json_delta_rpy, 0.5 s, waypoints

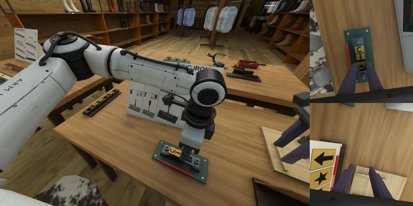R 450 -309 99, 0 0 -100, 100 -5 0, 45. L 369 -16 67, 0 -1 -100, 99 -13 1, 26. Base. Head 18 39. Camera 152 26 443, 74 24 -63, 31 -95 0

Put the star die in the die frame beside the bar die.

{"right": {"position": {"x": -0.8, "y": 0.1, "z": 0.2}, "rotation": {"roll": -0.1, "pitch": -0.1, "yaw": 0.0}}, "left": {"position": {"x": 0.8, "y": -0.1, "z": -21.5}, "rotation": {"roll": 0.1, "pitch": 0.0, "yaw": 0.1}, "grip": 0.14}, "base": {"forward": 0.1, "left": -0.1, "turn_left": 0.0}}
